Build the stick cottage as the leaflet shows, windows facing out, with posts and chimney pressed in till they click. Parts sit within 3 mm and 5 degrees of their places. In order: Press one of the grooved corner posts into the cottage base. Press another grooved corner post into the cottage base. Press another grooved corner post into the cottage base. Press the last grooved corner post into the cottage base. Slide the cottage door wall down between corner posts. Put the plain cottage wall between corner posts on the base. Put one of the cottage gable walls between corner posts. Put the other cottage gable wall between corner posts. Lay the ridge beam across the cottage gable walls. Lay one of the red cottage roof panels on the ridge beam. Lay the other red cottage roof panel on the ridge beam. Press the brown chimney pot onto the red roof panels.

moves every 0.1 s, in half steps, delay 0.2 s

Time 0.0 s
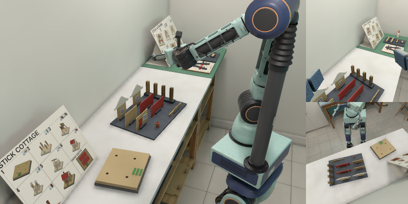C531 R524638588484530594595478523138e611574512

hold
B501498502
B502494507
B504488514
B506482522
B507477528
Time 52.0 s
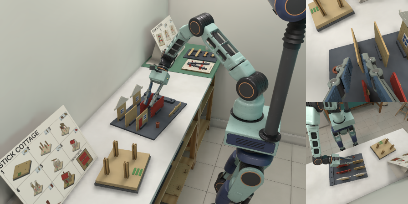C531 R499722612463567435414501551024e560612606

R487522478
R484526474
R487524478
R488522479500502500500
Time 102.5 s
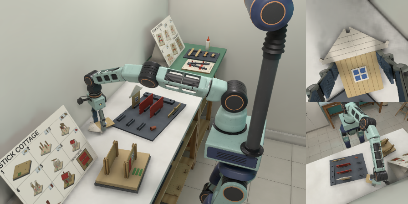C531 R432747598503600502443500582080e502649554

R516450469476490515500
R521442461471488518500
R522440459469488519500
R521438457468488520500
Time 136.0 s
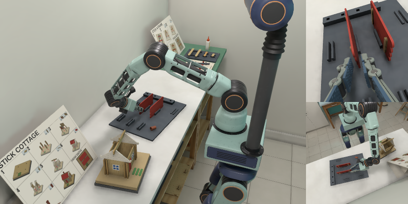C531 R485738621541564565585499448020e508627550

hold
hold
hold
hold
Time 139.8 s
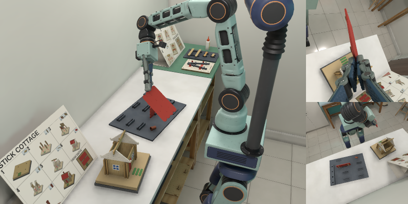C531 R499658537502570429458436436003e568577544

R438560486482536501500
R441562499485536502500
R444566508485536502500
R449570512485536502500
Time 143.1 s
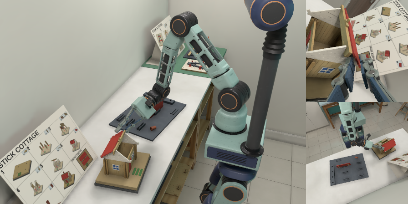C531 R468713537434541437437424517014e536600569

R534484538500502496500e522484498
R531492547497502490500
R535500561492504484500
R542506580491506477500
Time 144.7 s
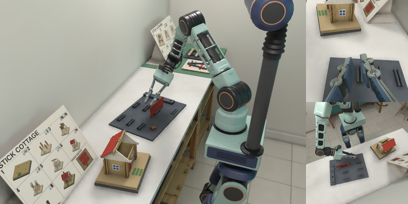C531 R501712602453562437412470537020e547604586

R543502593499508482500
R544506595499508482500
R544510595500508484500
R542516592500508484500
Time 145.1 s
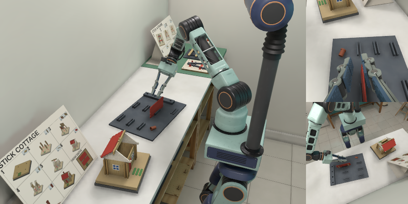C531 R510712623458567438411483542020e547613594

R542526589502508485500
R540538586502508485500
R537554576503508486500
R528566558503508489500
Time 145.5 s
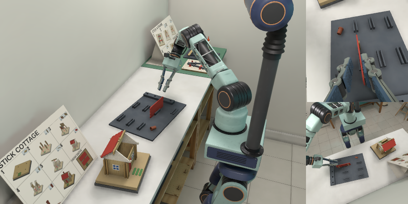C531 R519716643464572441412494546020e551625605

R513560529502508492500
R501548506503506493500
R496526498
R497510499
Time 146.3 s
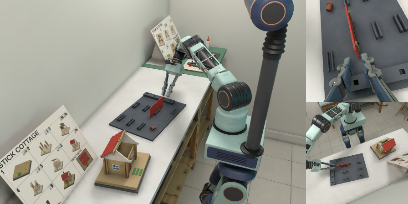C531 R523731653468576444414502551020e554642613

R484532477
R487528482e480502491
R493516488
hold
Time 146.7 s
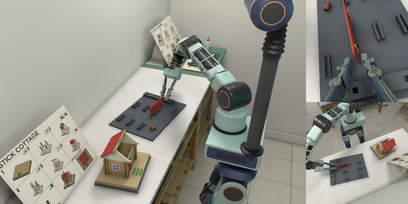C531 R521736649468576444414501551020e551642612

R500500500
R500500500500502500480
hold
hold
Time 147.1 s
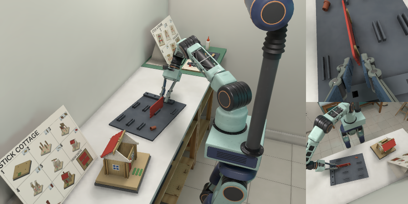C531 R520738648468576444414501551020e550642611

hold
hold
hold
R500484500
R498470497
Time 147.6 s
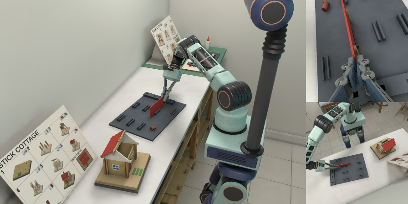C531 R520738648467576444415501552003e550642611

R491468482493498497500
R481474460487496494500
R469476437480496491500
R462472418477494488500
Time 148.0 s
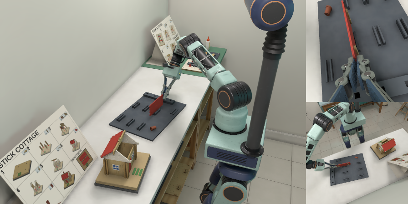C531 R520733647468576443415503552003e549638610

R460470407476492487500
R458468404476492487500
R460466403477490486500e453482458
R464466402479490485500
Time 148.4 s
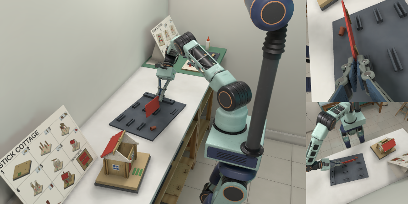C531 R512727630477569431413518547003e542634604

R467464403483490484500
R470464404485488483500
R470462401485488483500
R473464402488488484500
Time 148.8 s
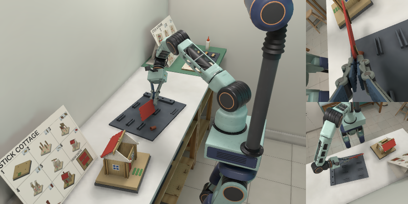C531 R505720609489560421414534537003e533629594

R479464403490488483500
R478466399491488482500
R475472401496488481500e469474434
R470476401498488480500e468480433
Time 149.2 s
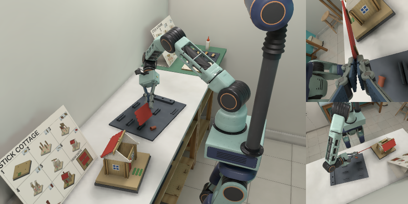C531 R499711585506553415417549525003e525620579

R466482401499488479500e471488436
R461488402499490479500e472494438
R459494401501490478500
R457498402504490479500
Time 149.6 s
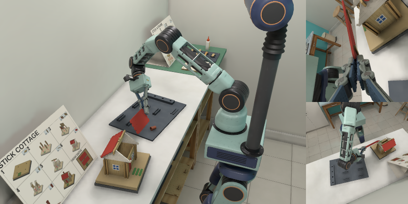C531 R494706566519551416422560518003e520617568

R456502408507490477500
R455502415508492479500
R464506433506494482500
R476508453504496488500
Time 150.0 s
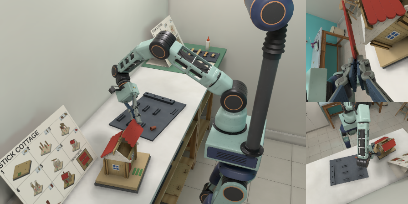C531 R485706544535549420432572515003e514618555

R488506477
hold
hold
R500500500500500500500
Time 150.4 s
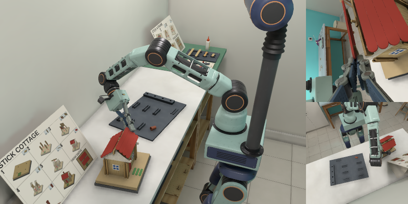C531 R480707533543549424439578515003e510622548

R500502500
R500508500
R498516501
R498518501
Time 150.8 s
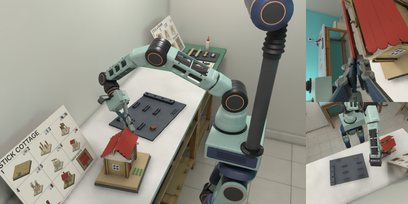C531 R480708533542549424439577516003e510622548

R498516501
R500514500
R500514500
hold
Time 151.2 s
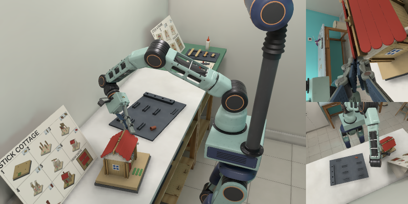C531 R479711533543549424439578515003e509625549

hold
hold
R500500500500500500510
R500500500500500500508
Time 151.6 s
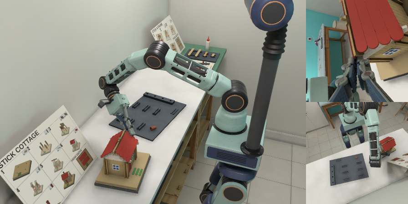C531 R479712533543549424439578515003e509625549

hold
hold
hold
hold
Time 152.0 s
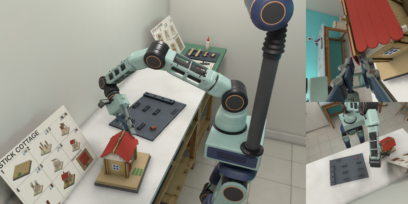C531 R479713533543549424439578515016e509625549

hold
hold
hold
R493490519
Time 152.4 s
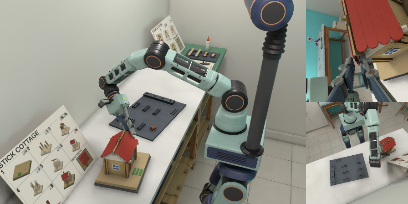C531 R479713533542549424439578515014e509625549

R483480534
R484480535506500499500e505502523
R489488525512500497504e510490513
R494490525521502496500
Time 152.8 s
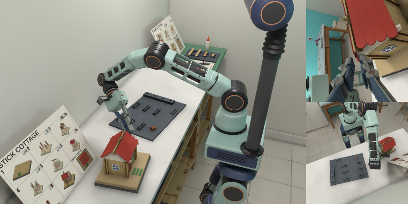C531 R477710538543549424439577516014e509626551

R495492534532502495512
R500494538536500494500
R503496540538500493510
R508498544538500493500
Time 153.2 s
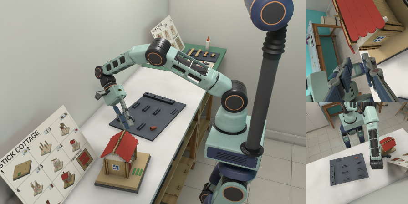C531 R476708544544561434441575531026e510623551

R511502545538498493508
R515506545538498493500
R517512543539498495503
R520516544539498495500
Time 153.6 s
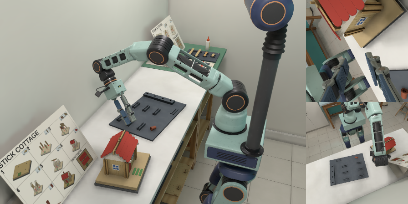C531 R477708554547575454444566551040e512618545

R523520545539498495500
R524524544539498495500
R526526543540498497500
R528532542540496497500
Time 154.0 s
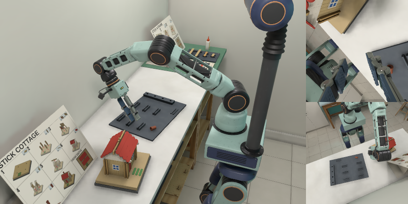C531 R482712564550584478446550567042e513615537

R528536542540496497500
R530544542539496499500
R532550541539496499500
R536558539539496502500
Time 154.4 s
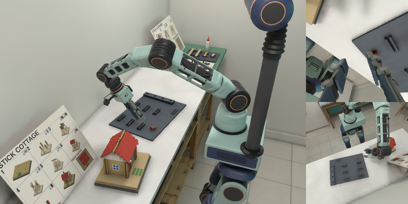C531 R488719573551586504445530578042e513615527

R533564536537496503500
R529556529528498504500e489538448
R520544518521498504500e492532460
R512526509e496516479
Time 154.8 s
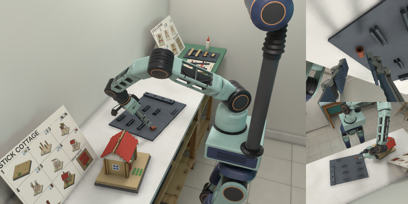C531 R495731582550582528443507582042e512619516

hold
hold
hold
hold
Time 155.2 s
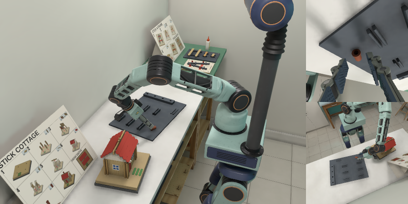C531 R497736584548581534442500582042e510624511

R508516505
R515530510
R516530511502500499500
R515524510
R514520508
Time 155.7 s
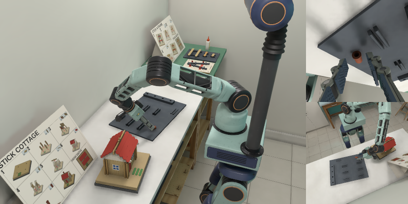C531 R499739585548581534442500582042e510625511

R512518509
hold
hold
R499500498501498502490
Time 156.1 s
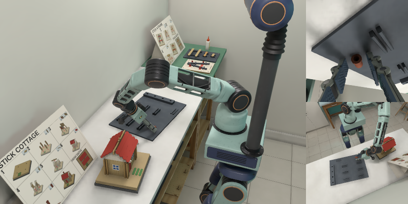C531 R502744587548580535442500582042e508628512

R500502500500498500460
R500500500500500500460
R499500503500500500464
R500500500
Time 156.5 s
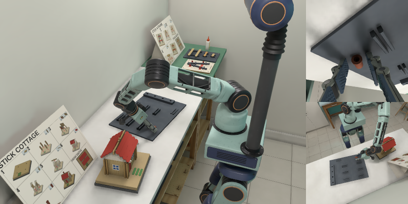C531 R502744587548580535441499581036e508628512

hold
hold
hold
R498492497495500503500
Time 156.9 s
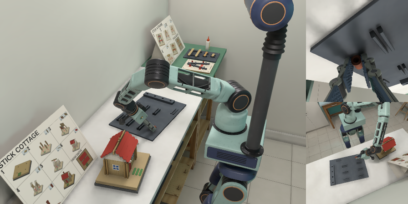C531 R502744587548581535441499581020e508628512

R493482492490500506500
R488478484482498509500
R481476476472496512500
R477474470467496515500
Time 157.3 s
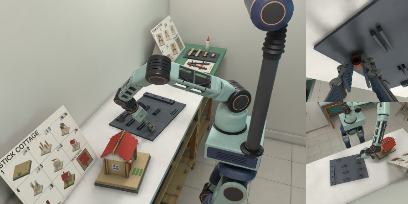C531 R501742586545584531441502581020e509625514

R476474468465498516500
R473472463464500517500
R471472464464500517500
R473470463465500519500
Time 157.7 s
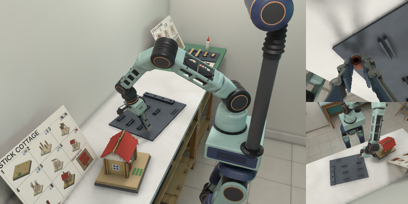C531 R496736579535593510438515577020e515612524

R470468462465502519500
R471464459465502519500
R468462459466504521500
R467460457467504522500
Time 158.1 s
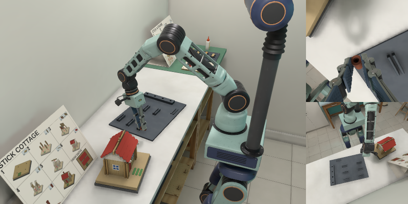C531 R490730570522596485436526572020e522604535

R467456457467506522500
R466450455467506522500
R465446454470506523500
R465440451472508527500
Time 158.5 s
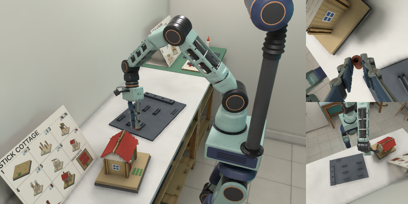C531 R483720561506592461433532567020e528598544

R466430448473508528500
R470420446476508531500
R475418440482508532500
R485428425487508533500
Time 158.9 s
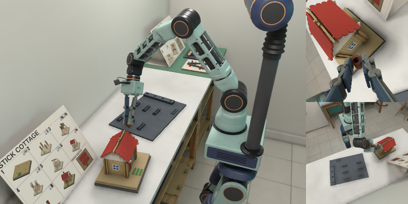C531 R475706549486581443430532564020e536592548

R493444408493508535500
R495472400500506535500
R494496401506506534500
R492510421508504525500
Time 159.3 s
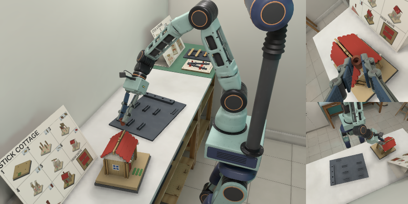C531 R472692532462570439428519566020e551583544

R494514448509504518500
R496510474
hold
R500502500
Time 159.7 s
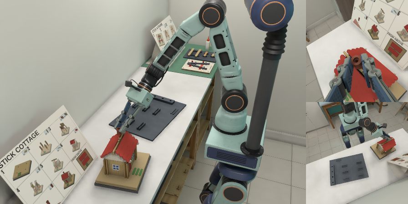C531 R471694517448565445428502570020e559579539

hold
hold
R500508500
R500518500
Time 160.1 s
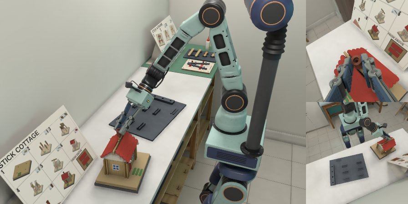C531 R471694517448565444428502569020e559579539

R500520500500498500500
R500516500
R500514500
R500514500
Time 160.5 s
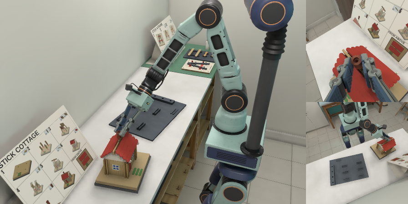C531 R471698517449565444427502569020e556580539

R500516500
R500516500
R501520502
R501526502
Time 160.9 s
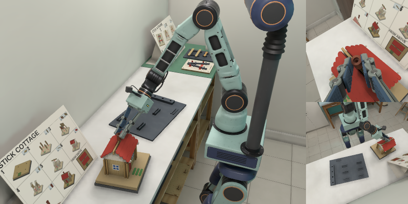C531 R471700517449565444427502569020e553581540

hold
R500520500
hold
hold
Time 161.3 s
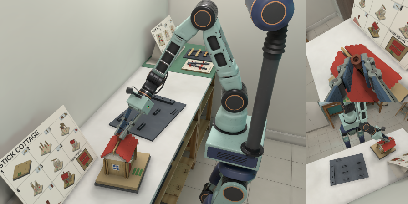C531 R471701517448564443427502569020e552582541

R502504499
R500500500
R500496500
R502494499
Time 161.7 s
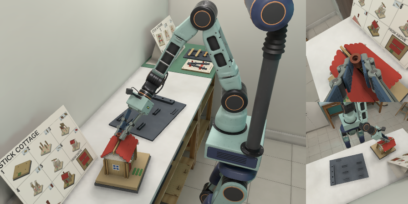C531 R471702517448565444428502569019e551582541

hold
R500498500
hold
hold
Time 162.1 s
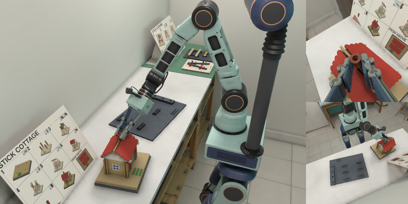C531 R471701517449565444427502569019e553582540

R500504500
R500506500
R500506500
R500502500500500500517
hold
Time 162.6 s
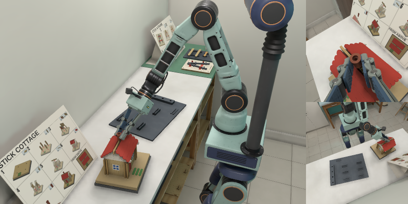C531 R471702517449565444428502569019e552582540

hold
hold
hold
hold
